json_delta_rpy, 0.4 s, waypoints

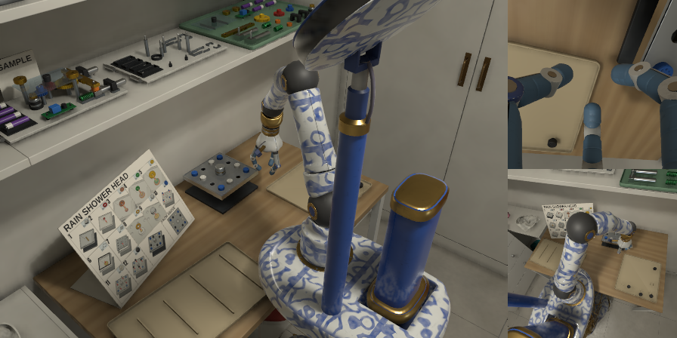R 450 -220 143, 7 3 -100, 96 -28 6, 40, tips 0 -28 147, 24 14 147, -25 14 147. Base. Camera -408 829 1118, 53 -61 -59, -76 -65 -2

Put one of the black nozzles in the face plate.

{"arm": {"position": {"x": -112.9, "y": -93.0, "z": -31.4}, "rotation": {"roll": 1.7, "pitch": -1.3, "yaw": -20.8}, "grip": 0.29, "thumb": {"thumb_x": 0.0, "thumb_y": -0.1, "thumb_z": 0.0}, "index": {"index_x": 0.0, "index_y": 0.0, "index_z": -0.3}, "middle": {"middle_x": 0.4, "middle_y": -0.3, "middle_z": 0.1}}}
